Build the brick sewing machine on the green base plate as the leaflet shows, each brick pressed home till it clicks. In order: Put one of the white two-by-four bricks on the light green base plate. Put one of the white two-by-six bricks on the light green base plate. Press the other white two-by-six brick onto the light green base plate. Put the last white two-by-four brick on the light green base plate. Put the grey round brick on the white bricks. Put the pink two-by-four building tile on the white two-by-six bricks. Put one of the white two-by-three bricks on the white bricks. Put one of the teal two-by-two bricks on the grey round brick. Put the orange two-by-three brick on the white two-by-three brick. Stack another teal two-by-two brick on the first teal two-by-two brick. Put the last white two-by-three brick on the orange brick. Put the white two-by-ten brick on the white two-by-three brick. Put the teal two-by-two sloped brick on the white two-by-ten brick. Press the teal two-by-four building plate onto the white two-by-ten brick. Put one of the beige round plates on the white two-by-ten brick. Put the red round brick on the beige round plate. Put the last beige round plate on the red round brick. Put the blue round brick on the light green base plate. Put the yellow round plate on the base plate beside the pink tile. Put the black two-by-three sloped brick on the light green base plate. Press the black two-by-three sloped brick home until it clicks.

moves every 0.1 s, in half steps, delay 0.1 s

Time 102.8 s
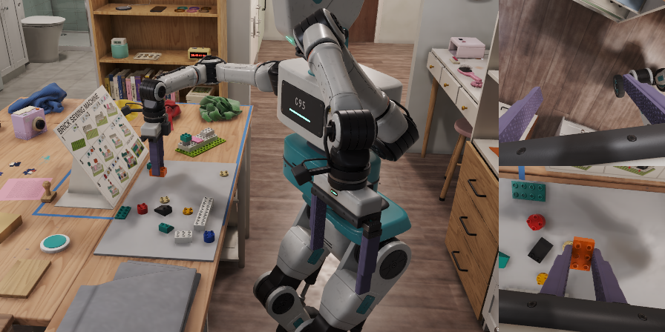C527 R430687621499600499510501599031e474622686 L539643437500600500455500590128e534556510

R527494605502472499500
R528496607502470499500
R527496605502470499500
R527498605502472499500
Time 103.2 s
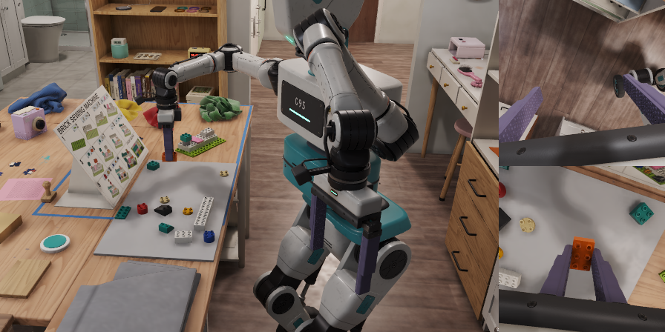C527 R436686641499600500491500600031e487617697 L539643437500600500455500590128e534556510

R527500605502472499500
R527502605502470499500
R528502607500470500500
R528504607500472500500e572472516
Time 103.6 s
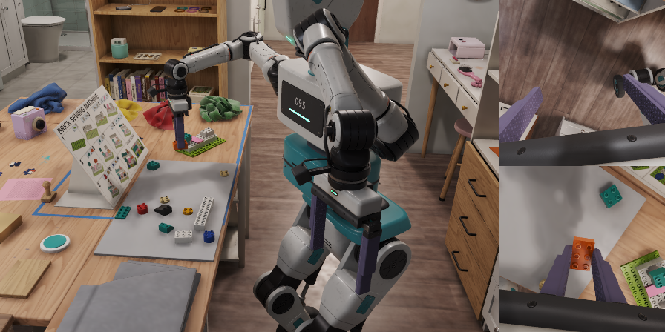C527 R442686667500600500467500594031e509606705 L539643437500600500455500590128e534556510

R527506605502472499500e564482512
R527506605502470499500
R527508605502470499500
R527510605501470502500
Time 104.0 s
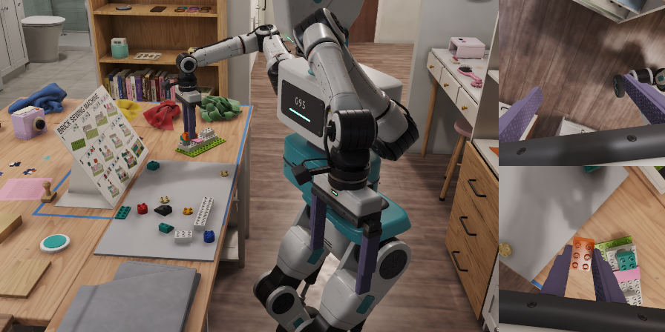C527 R448687687500600499450501586031e518603707 L539643437500600500455500590128e534556510

R527512605501470502500
R527514605503470500500
R526516603502472499500
R525520599500476500500e512516503
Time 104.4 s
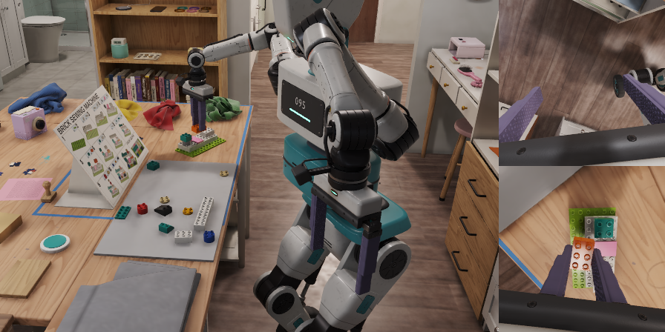C527 R455690713500600500430500571031e527602707 L539643437500600500455500590128e534556510

R524524588501482502500
R516526561503490500500
R508522534
R502514513
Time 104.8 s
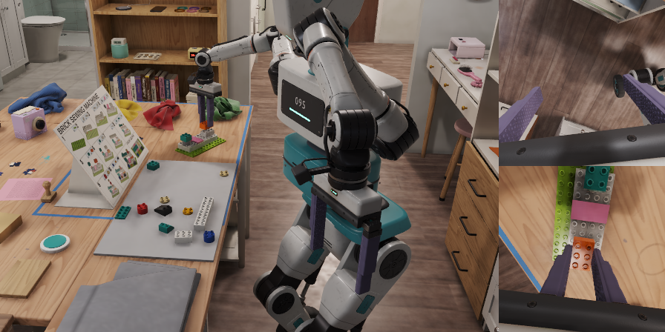C527 R459695729500600499422500563031e527605708 L539643437500600500455500590128e534556510

R501504504
hold
R500500500500498500500
hold
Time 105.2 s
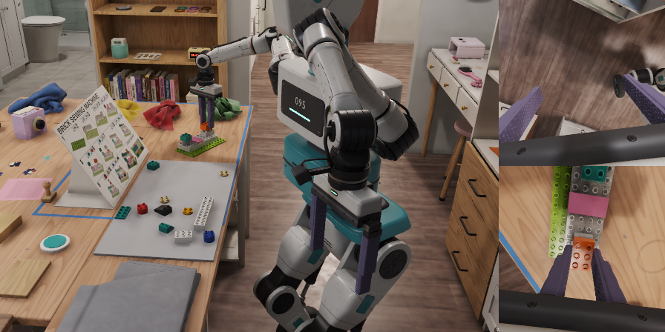C527 R459696730500600500422500563031e527605708 L539643437500600500455500590128e534556510

hold
R499502498
R499506498
R500510500
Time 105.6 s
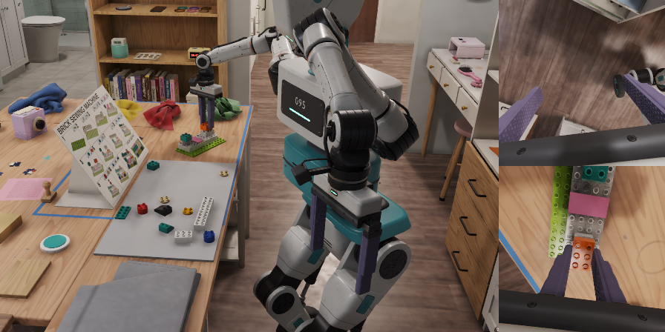C527 R459697730500600500422500562031e527605708 L539643437500600500455500590128e534556510

R500510500
R500508500
R500512500
R500518500
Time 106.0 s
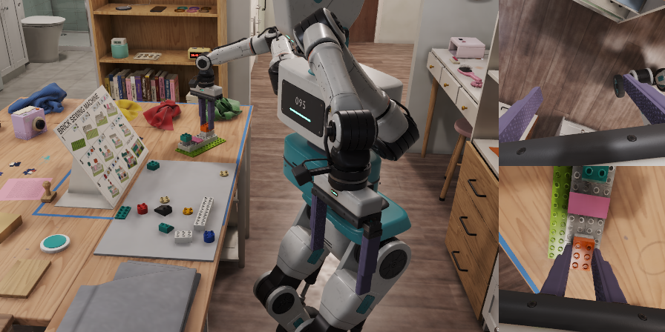C527 R459698730500600500422500562031e526605708 L539644437500600500455500590128e534556510

R500522500
R500526500
R500526500
R500528500
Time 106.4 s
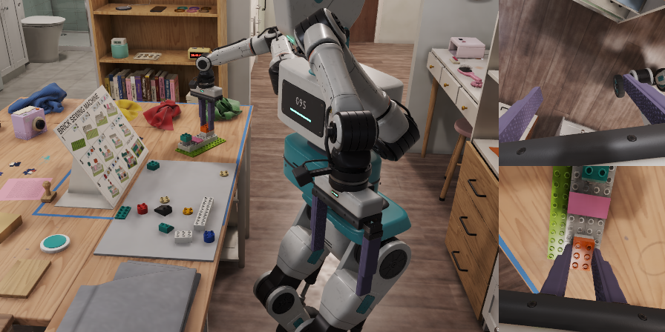C527 R459699730500600500422500562031e526606708 L539644437500600500455500590128e534556510

hold
hold
R500514500
R500502500500500500500
R500498500
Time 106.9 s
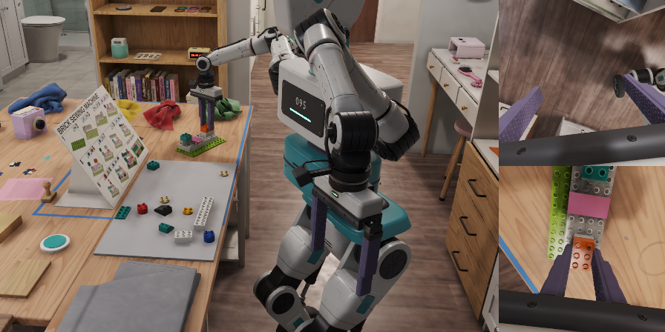C527 R459699730500600500422500562031e527605708 L539644437500600500455500590128e534556510

R500498500500500500510
R500498500500500500509
hold
hold
hold
